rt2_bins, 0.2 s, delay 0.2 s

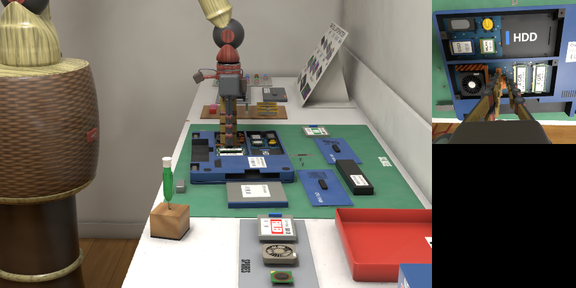R 561 87 44, 0 0 -100, 27 -96 0, 14. Base. Camera 939 -1521 511, -24 93 -28, 97 25 -1

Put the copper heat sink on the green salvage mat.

0 129 128 128 128 128 128 255 128 128 128
